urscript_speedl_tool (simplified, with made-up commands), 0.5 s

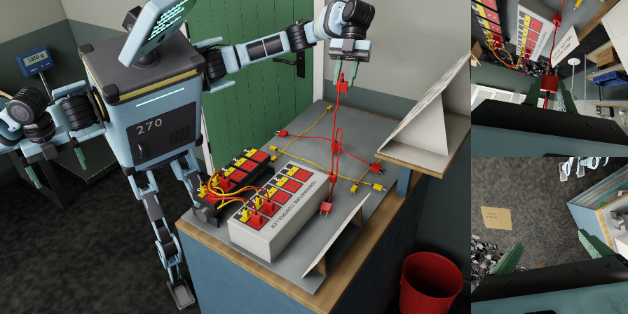R -536 626 823, 0 100 0, 85 0 52, 110. L 248 558 1044, -30 71 -63, 90 0 -43, 31. Base. Camera 936, -7 60 80, 99 11 0

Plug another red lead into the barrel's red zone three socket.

right: speedl(in_tool([0.000, 0.000, 0.000, 0.00, 0.00, 0.00]), a=5)
right: rq_move(0)
left: speedl(in_tool([-0.105, -0.002, -0.105, 0.00, 0.00, 0.01]), a=5)
left: rq_move(214)
set_base([0.000, 0.000, 0.000])
